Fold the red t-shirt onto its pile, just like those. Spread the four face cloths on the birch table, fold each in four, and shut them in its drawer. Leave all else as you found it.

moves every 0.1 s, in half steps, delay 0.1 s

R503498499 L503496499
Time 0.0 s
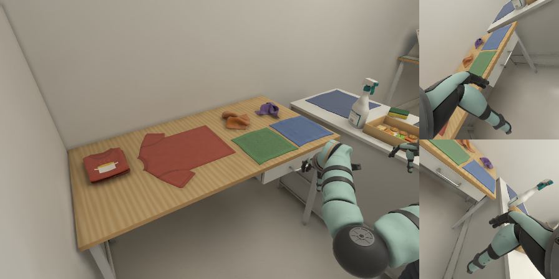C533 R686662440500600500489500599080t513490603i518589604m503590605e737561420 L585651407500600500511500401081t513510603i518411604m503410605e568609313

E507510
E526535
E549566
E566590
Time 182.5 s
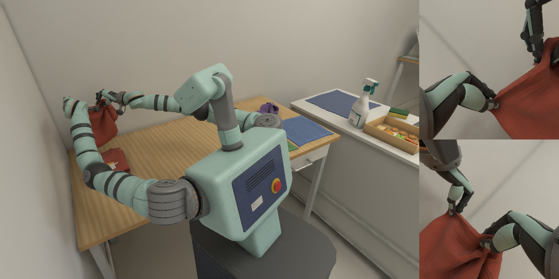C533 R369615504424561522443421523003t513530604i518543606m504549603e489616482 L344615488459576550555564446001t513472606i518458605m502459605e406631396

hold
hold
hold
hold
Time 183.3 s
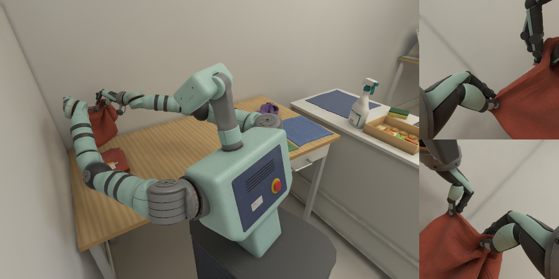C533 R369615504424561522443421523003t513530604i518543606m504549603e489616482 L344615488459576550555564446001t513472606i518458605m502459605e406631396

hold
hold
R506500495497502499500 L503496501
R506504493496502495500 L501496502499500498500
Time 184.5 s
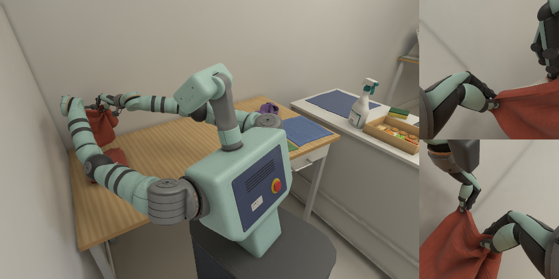C533 R368620501431570518438430536003t513530604i518543606m504549603e486615478 L341615491463579548555561443001t513472606i518458605m502459605e407624399

R505508491493504494500 L499496503
R506506493494504496500 L500496500499500498500
hold
hold
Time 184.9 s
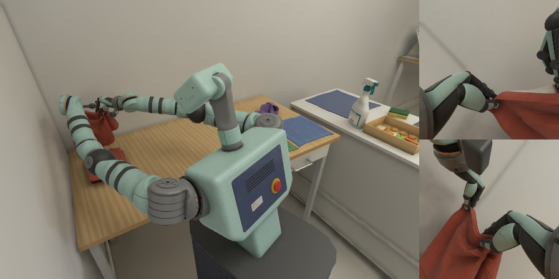C533 R367623499435574516437436543003t513530604i518543606m504549603e484615474 L340615492465581548556559441001t513472606i518459605m502459605e409620401

hold
L505496497
hold
hold
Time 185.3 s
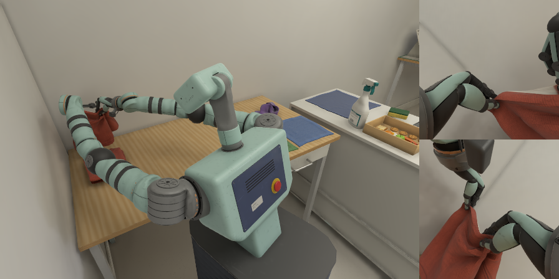C533 R367623499435574516437436543003t513530604i518543606m504549603e484615474 L340615492465581547556559441001t513472606i518459605m502459605e409620401

hold
hold
hold
hold
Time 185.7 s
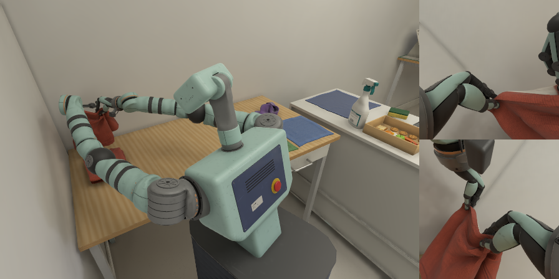C533 R367623499435574516437436543003t513530604i518543606m504549603e484615474 L340615492465581547556559441001t513472606i518459605m502459605e409620401

hold
hold
hold
hold
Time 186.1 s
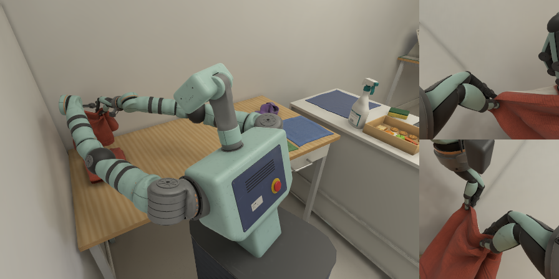C533 R367623499435574516437436543003t513530604i518543606m504549603e484615474 L340615492465581547556559441001t513472606i518459605m502459605e409620401

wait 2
R508504498 L507502497
R509512500 L507510497
R507516501 L505514497
R507516501497500499500 L507514497
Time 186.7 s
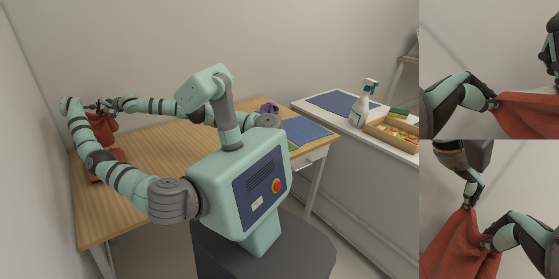C533 R367625500435574516437436543003t513530604i518543606m504549603e484616475 L340617492465581547556559442001t513472606i518459605m502459605e408622401

R507518501 L509518496
R508518498497500499500 L506520495
R508520498497500499500 L506520495
R508520498496500497500 L507522492
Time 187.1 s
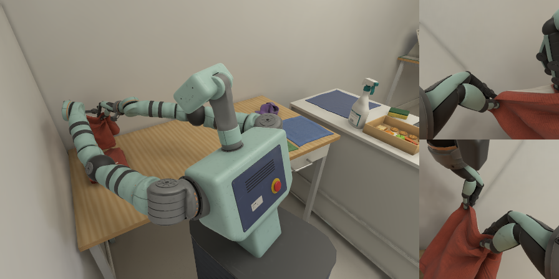C533 R367630500436575514436437545003t513530604i518543606m504549603e484618474 L340622491465581547556559442001t513472606i518458605m502459605e408626400

R509520496496500495500 L508522489498500501500
R510518489493502494500 L508522485496500500500
R511518481490502494500 L509522478492498497500
R513518476490502494500 L511520471491498495500
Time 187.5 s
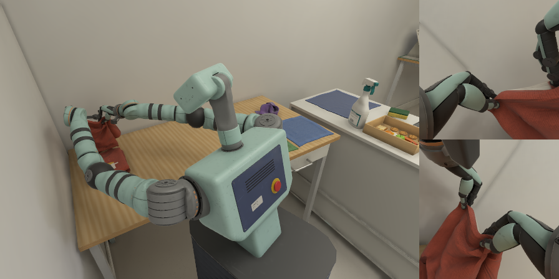C533 R367635499438578511435441548003t513530604i518543606m504549603e483619473 L341628489465582545556557440001t513472606i518458605m502459605e407631397

R514518473489502492500 L512522470490498494500
R516518473487502491500 L514524469490498494500
R517520474488502493500 L515524471490500494500
R518520476489502492500 L516526473490500494500
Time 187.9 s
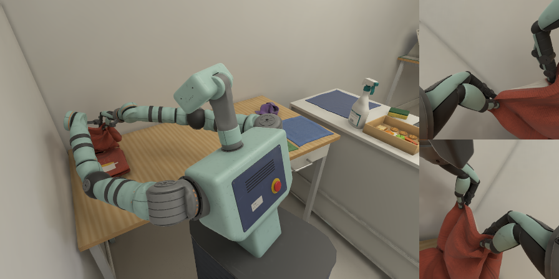C533 R369640493443582505432450554003t512530604i518543606m504549603e484622473 L343634482468586539559550437001t513472606i518458605m502459605e405637392

R518520476489502492500 L518526472491500495500
R518522476488502493500 L518526472491500495500
R518522476488502493500e502508504 L516524473490500494500
R518520476490502494500e502508504 L517524474490500494500
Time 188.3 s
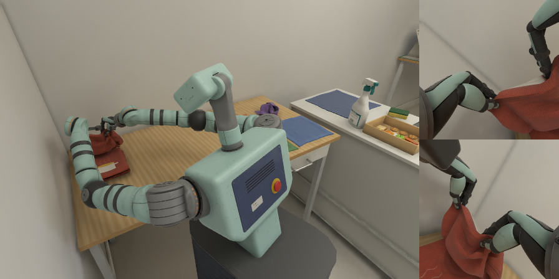C533 R372647487449586498431460560003t512530604i518543606m504549603e485625476 L346642475472591532562542434001t513472606i518459605m502459605e404644386

R517518479490502494500e504512498 L518524476491500495500
R517516481490502494500e502512499 L516520477491500495500
R516514482491502495500e502510499 L515516480493502494500
R513512485494502496500 L514516482494502496500
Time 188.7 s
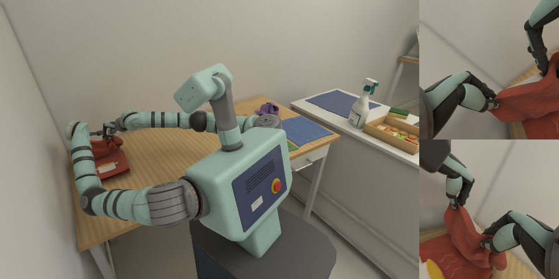C533 R374651483452588493430467563003t512530604i518543606m504549603e486627477 L349647470475593527563536431001t513472606i518459605m502459605e404647383

R509506491496500497500 L508506489
L505500496
hold
hold
hold
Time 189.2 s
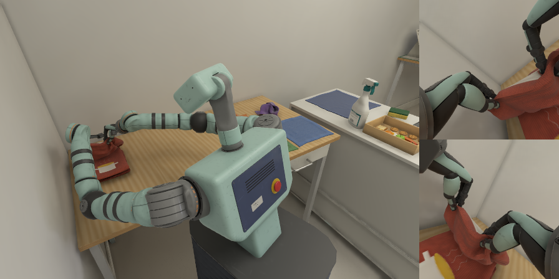C533 R375653482454588491430469564003t512530604i518543606m504548603e486629477 L350649468476594525563534430001t513472606i518459605m502459604e404649381

hold
L503496501
R503494501
L503494501
hold
L504496500
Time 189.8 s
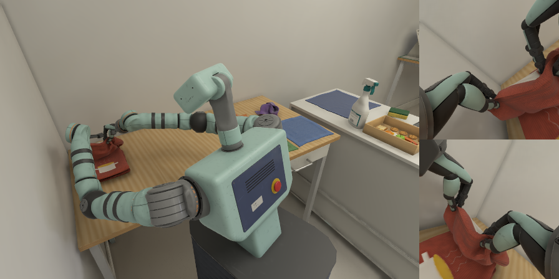C533 R374652482454588491430469564003t512530604i518543606m504548603e486628477 L350649469476594525563534430001t513472606i518459605m502459604e404648382

hold
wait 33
R505498497 L504498498
R510504493499500498500 L507504492498500496500
R516512486496500497500 L513512485496500495500
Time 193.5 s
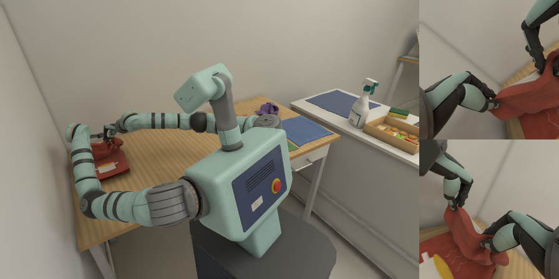C533 R374652482454588492430469564003t512530604i518543606m504548603e486628477 L350649469476594525563534430001t513472606i518459605m502459604e404649382

R517516481496500495500 L517518481493500494500
R519518480496500495500 L518522478492500493500
R521520479495500494500 L520524477492502493500
R522522476495500494500 L522526476492502493500
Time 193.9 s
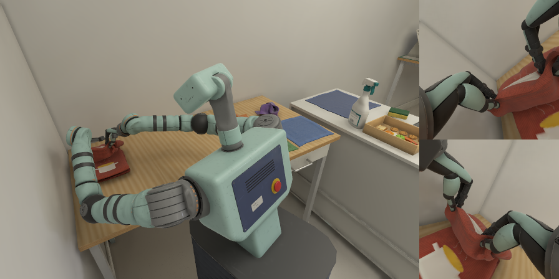C533 R377657478456589489429473565003t512530604i518543606m504548603e487632478 L353654465481596521564528429000t513472606i518459605m502459604e404651379

R522522476493500494500 L523526474492500493500
R522520476493500494500 L523524474492500493500
R523518478495500494500 L521522475492500493500m502510494e500508482
R523516478495500494500 L522520476492500493500
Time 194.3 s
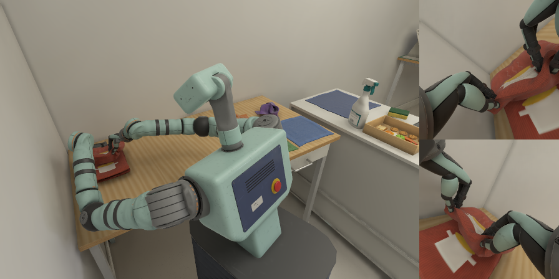C533 R381662473460591485428479566003t512530604i518543606m504548603e489636480 L358660459486598515565521427000t513472606i518459605m502459604e405656374

R521514479496500495500 L522518476492500493500
R519514480496500495500 L521518479493500494500
R518512483496500495500 L518514483495500494500
R517508485 L516512483496500495500
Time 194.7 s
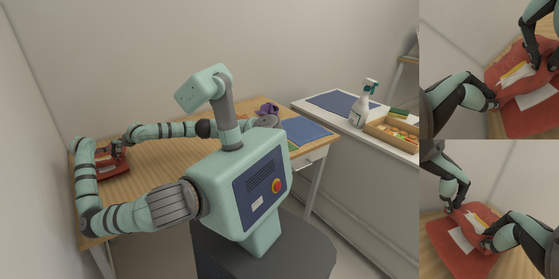C533 R385666468464592482428484567003t512530604i518543606m504548603e491639480 L362666454491599510566514426000t513472606i518459605m504459605e405658370

R516504488498498496500 L516508486494500496500
R513504490 L514506487
R508502494497500499500
Re498496501
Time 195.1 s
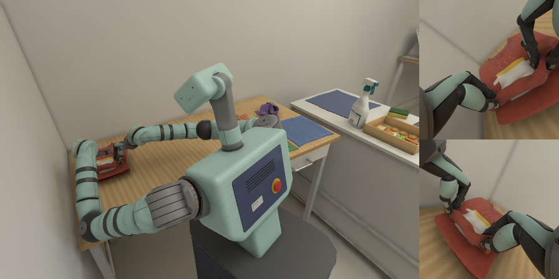C533 R388669466466592481427487567003t512530604i518543606m504548603e492641481 L365669450494600507567509426000t513472606i518459605m504459604e405660368

hold
hold
hold
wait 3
R507496497t505533482 L505496497t505460479i497523487
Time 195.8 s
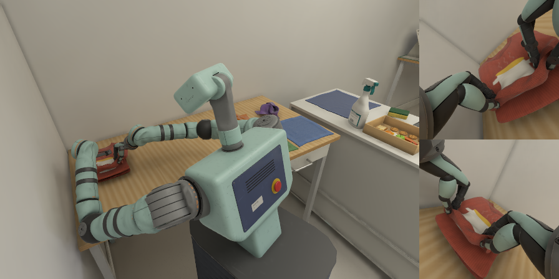C533 R388669465466592480427488567003t512530604i518543606m504548603e492640482 L365669450494600507567509426000t513472606i518459605m504459604e405660367

R508496494t504524490i498484492m500499500 L509496496t503471487i498513493m500503497
R508496494t502503498i499503499m499508502 L508496494t500493496i500493500m499489500
R508496494t501488500i500517500m499513502 L506496495t500509499i500482501m499484501
R509496496t502485500i500519499m499513502 L508496494t499513499i499481501m499485501
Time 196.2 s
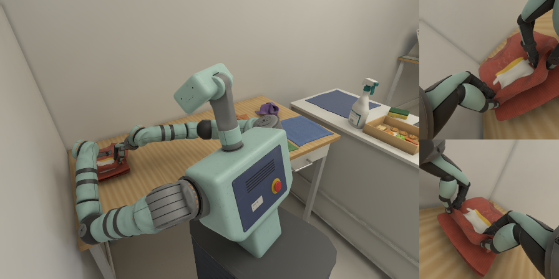C533 R389669464466592480427488567006t511530604i517546606m504553604e492641482 L366669449494600507567509426003t513470605i518455606m504454604e405660367

R509496496t502483500i500519498m500511501 L508494494t500516500i499482499m500485501
R507496497t500492500i500509499m500504500 L506494495t500508500i500492499m500492500
R507494497t500498500i500502500m500501500 L506496495t500502500i500498499m500496500
R509494496m500499500 L508496494
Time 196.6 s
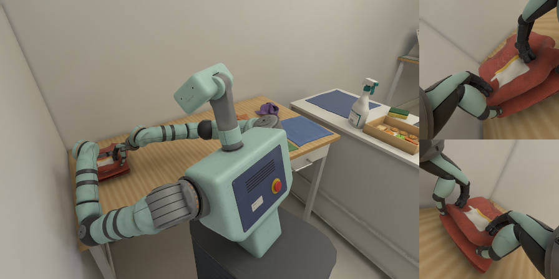C533 R390669463466592480427488567037t513515604i518564604m503564605e493641482 L367668448494600507567509426034t513484604i518437605m503438605e405660366

R509492496 L509494496
R513478494 L507488497i500501500
R519460493502500499500 L506482495500502500500
R531454494502498499500 L507476497
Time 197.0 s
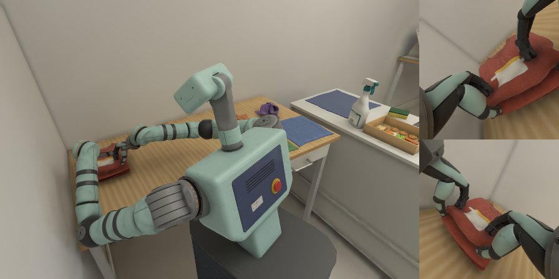C533 R393664462466592481427487567035t513516604i518563605m503563605e493640484 L368667447494600507566509425033t513483605i518438605m503438605e405660364

R542456496504494498500 L510472498
R556458498508488498500 L512472501
R571460500512482497500e537486546 L511472504
R581464504514478496500 L512470506
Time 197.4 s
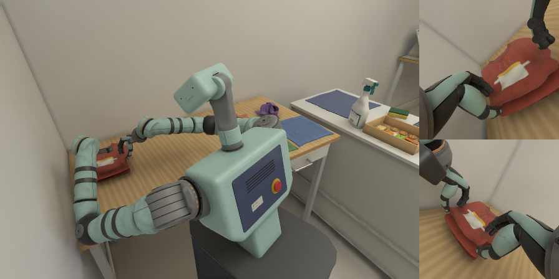C533 R403656462468593483423485562034t513516604i518563605m503563605e497639489 L369662447494600507566509425033t513483605i518438605m503438605e404658365

R588468503515476495500 L515468508
R587472501514478496500 L518470509
R584476500514480496500 L519470511
R581480497513482494500 L517472512
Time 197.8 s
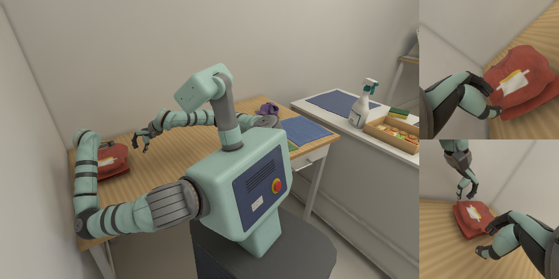C533 R421650462472595488413481546034t513516604i518563605m503563605e508636500 L372656449494600507566509425033t513483605i518438605m503438605e403656368

R579482498513482494500 L517474512
R574484498512484497500 L514476511
R570488498510486498500 L511478510
R561492498509488496500 L511482508
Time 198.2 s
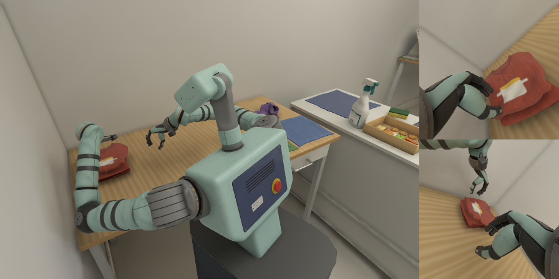C533 R438647462476597494408479533034t513516604i518563605m503563605e519633507 L375651452494600507566509425033t513483605i518438605m503438605e402652371

R549494497507490497500 L511484508
R530496497504494498500 L508490503
hold
L502496499
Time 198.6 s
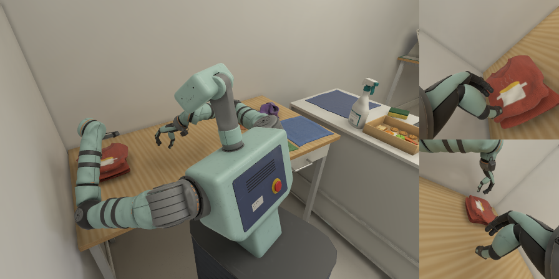C533 R446647462477597497406479527034t513516604i518563605m503563605e526631510 L376649453494600507566509425033t513483605i518438605m503438605e402651373

hold
hold
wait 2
R499498498
hold
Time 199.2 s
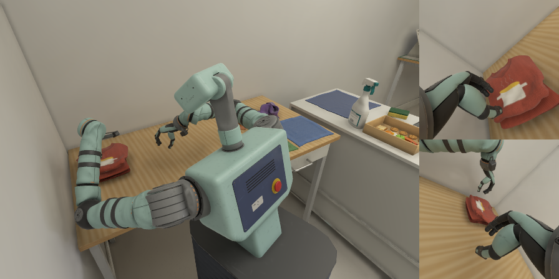C533 R446647462477597497406479527034t513516604i518563605m503563605e526631510 L376649453494600507566509425033t513483605i518438605m503438605e402651374

hold
hold
L495496513499502498500t500502500i500498500m500498500
L488498530
L484500541497504499500
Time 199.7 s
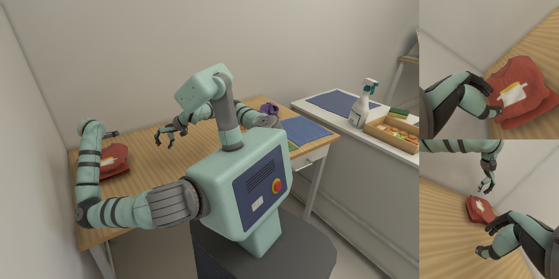C533 R446647462477597497406479527034t513516604i518563605m503563605e525631510 L376649455495600506565508425033t513483605i518438605m503438605e402650375

L482502546497506499500
L479506550497506499500
L478508552498506501500
L479512554499508498500
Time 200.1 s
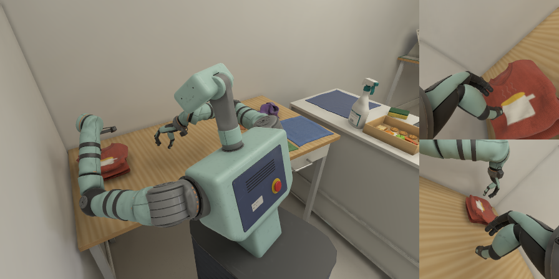C533 R446647462478597497406479527034t513516604i518563605m503563605e525631510 L371651465497600504563505422036t513485605i518437605m503436605e404646384

L479514554499510498500
R502496499 L478516552497510499500
L479518550497510499500
L484520545500510500500
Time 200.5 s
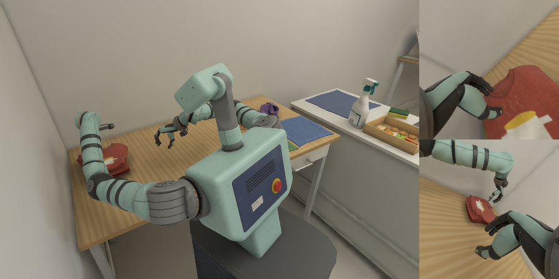C533 R446647462477597497406479527034t513516604i518563605m503563605e525631510 L366654477499600502557502418036t513485605i518436605m503436605e407639395

L487524542500510500500
L488524535498510501500
L491520524498508501500
L498510510
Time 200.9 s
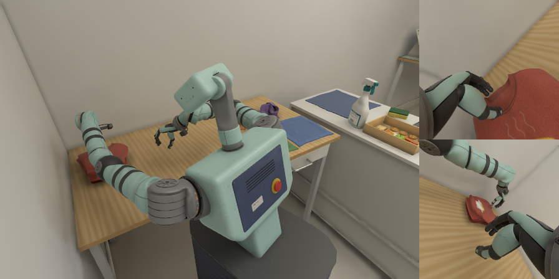C533 R446647462477597497406479527034t513516604i518563605m503563605e525631510 L362660487501600500551500414036t513485605i518436605m503436605e413629406

L504500498501502502500
hold
L506496493
hold
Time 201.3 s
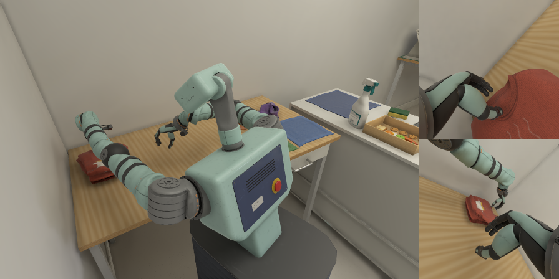C533 R446647462477597497406479527034t513516604i518563605m503563605e525631510 L361662489500600500548500413036t513485605i518436605m503436605e417622411

hold
L504496489 B500500499
L500496482500498500500 B500500497
L495496476500496500500 B501500493
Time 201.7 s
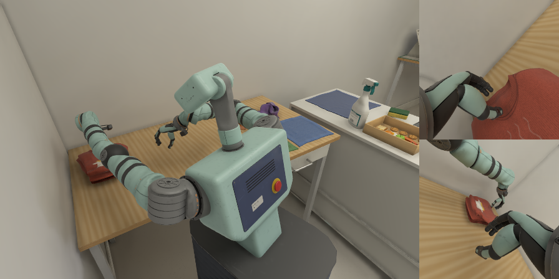C533 R446647462477597497406479527034t513516604i518563605m503563605e525631510 L360662489500600500549500413036t513485605i518436605m503436605e416623410

L491498467500496500500 B501500489
L485498460500494500500 B501500487
L481496453500494500500 B501500484
L480496447500492500500 B501500482
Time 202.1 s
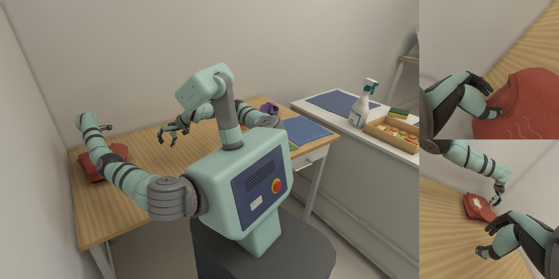C533 R449647466477597498407479530034t513516604i518563605m503563605e529631511 L360662488500600500549500413036t513485605i518436605m503436605e412630408

L477498444500492500500 B501499480
L473496442500492500500 B502499479
L473496444500492500500 B502500479
L473498446499492498500 B502500479
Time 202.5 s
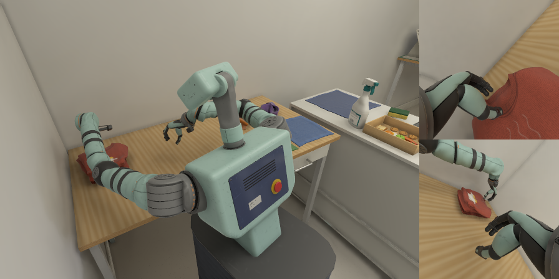C533 R454647471477597499409479536034t513516604i518563605m503563605e537631511 L361662488500600500549500413036t513485605i518436605m503436605e407637406

L474498446499492498500 B501500480
L478496450500492500500 B501500482
L480496455500492500500 B501500484
L484496465500494500500 B501500486
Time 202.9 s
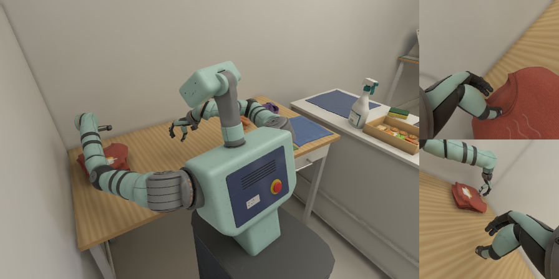C533 R459647476477597501411479541034t513516604i518563605m503563605e545631511 L360662488500600500549500413036t513485605i518436605m503436605e404641405

L488496472 B501500489
L493496480500498500500 B501500493
L497498490
hold
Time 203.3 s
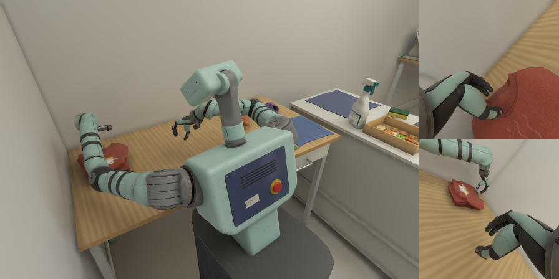C533 R462647479477597501413479544034t513516604i518563605m503563605e549631511 L361662488500600500549500413036t513485605i518436605m503436605e402643405

hold
hold
Lt500499500
L500500507497500500500t500498500
L498502514496500498500t501490498i500506499m500503499
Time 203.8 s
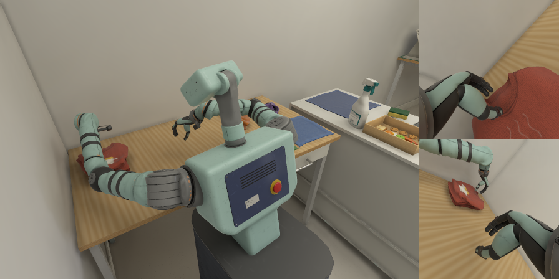C533 R462647478477597501413479544034t513516604i518563605m503563605e549631511 L360662488500600500549500413036t513485605i518436605m503436605e402643405

L499504518496500498500t500498500i500502500m500502500
L499508518494500499500t500494499i500503500m500502500
L499512516496500498500t501484496i500510498m500506499
L498512511496500498500t500500501i500501500m500501500
